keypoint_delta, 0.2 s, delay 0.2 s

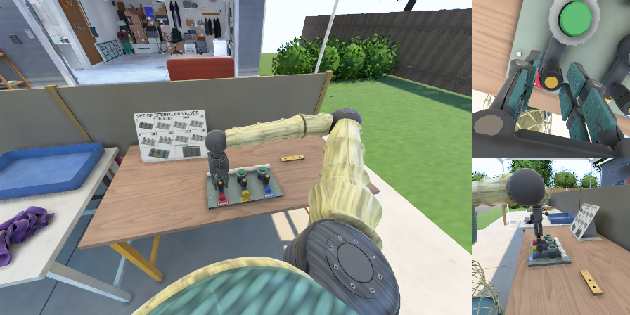R -74 568 478, 0 100 0, 96 0 27, 35. Base. Head -41 41. Camera 668, 0 65 76, 100 0 0

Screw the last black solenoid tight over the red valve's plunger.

R501501499527500467470500535 B500500500 E501500
